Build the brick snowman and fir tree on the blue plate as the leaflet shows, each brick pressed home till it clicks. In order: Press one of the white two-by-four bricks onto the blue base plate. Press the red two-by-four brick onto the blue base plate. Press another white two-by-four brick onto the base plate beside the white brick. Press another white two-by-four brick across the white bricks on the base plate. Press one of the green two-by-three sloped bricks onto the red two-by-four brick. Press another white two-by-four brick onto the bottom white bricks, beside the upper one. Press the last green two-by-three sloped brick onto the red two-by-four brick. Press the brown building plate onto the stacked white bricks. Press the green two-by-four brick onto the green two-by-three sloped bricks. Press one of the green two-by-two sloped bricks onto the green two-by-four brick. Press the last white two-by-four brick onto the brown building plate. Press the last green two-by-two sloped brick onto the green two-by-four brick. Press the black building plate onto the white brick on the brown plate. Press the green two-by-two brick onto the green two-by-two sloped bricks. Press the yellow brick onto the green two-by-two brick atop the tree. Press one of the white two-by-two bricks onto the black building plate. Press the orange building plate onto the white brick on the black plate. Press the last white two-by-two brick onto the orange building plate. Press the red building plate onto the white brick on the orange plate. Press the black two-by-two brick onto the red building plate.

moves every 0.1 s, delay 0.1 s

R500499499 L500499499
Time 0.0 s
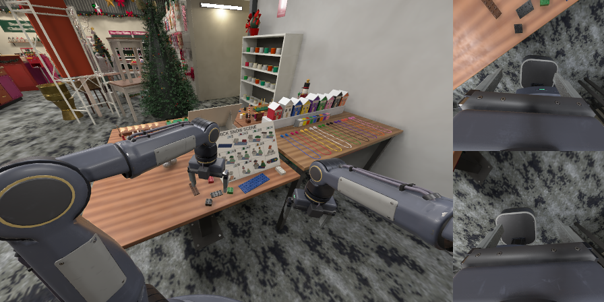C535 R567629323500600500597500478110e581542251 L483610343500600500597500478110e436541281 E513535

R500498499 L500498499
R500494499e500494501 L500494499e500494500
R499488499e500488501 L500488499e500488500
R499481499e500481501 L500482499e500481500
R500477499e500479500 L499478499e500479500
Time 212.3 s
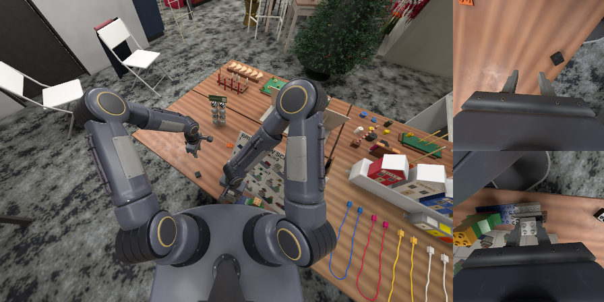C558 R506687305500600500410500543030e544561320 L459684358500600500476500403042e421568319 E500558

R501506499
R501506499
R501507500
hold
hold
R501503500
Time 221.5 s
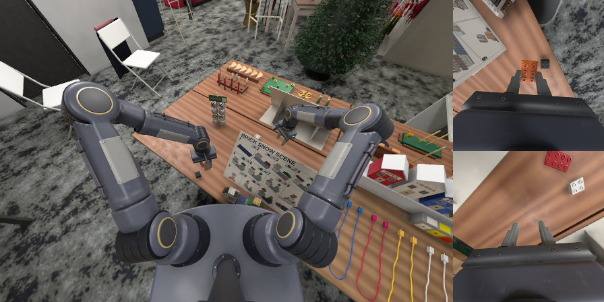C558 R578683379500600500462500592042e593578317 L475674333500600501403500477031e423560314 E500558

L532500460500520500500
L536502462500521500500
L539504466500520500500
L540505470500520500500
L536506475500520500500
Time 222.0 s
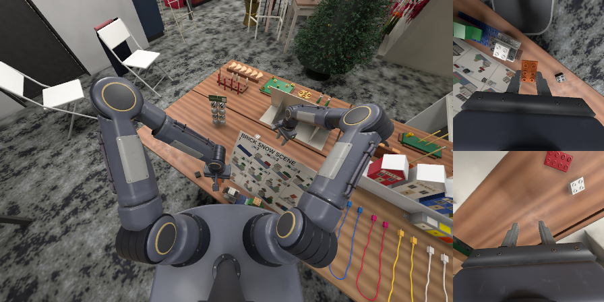C558 R578683379500600500462500592042e593578317 L492675313500600500401500513031e438560318 E500558

L531507481500520499500
L521508487500516499500
L511507493500510500500
L504505497500505500500
hold
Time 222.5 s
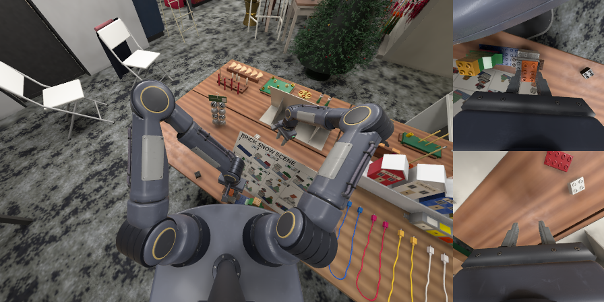C558 R578684379500600500462500592042e593578317 L505679305500600500409500542031e453565322 E500558

hold
hold
L498504500
L498508500
L499508499
L500506499
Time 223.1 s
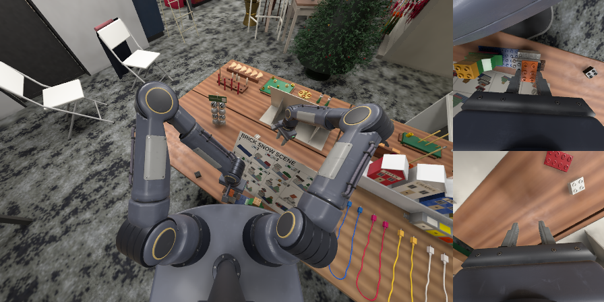C558 R578684379500600500462500592042e593578317 L506681305500600500410500543031e454566323 E500558

L500505499
L499506499
L499505499
L499506499
L499506499
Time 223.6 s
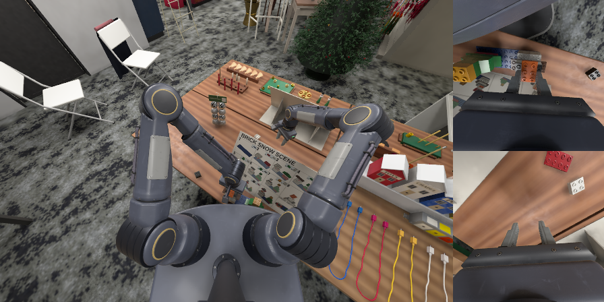C558 R578684379500600500462500592042e593578317 L506684305500600500410500543031e456568324 E500558

L499507499
hold
hold
L499503499
L499500499500500499512e496503502
hold
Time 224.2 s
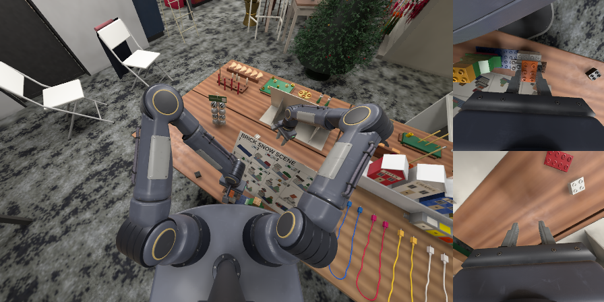C558 R578684379500600500462500592042e593578317 L506684305500600500410500543031e456568324 E500558

hold
hold
hold
L499499499
hold
hold
